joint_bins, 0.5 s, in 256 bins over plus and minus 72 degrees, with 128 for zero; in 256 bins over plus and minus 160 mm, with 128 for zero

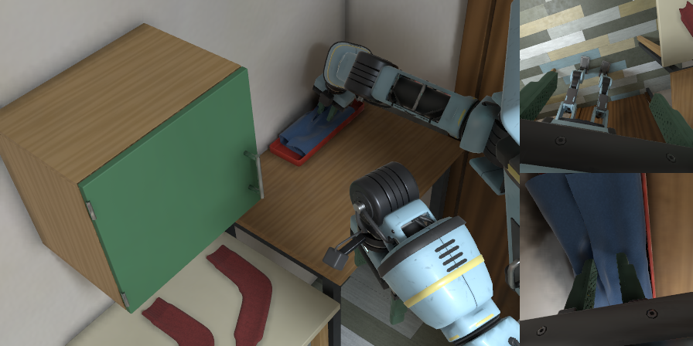R joints 112 57 123 60 81 47 31, 156 -869 56, 15 -29 -95, -46 83 -32, 25. L joints 117 1 -67 75 99 -116 78, 431 -31 414, -1 0 -100, 0 -100 0, 110. Torso joints 492. Base. Camera 747 514 1266, -19 -70 -69, -94 34 -8

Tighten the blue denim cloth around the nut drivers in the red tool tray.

123 129 130 123 125 130 133 57 128 128 128 128 128 128 128 255 128 128 128 128
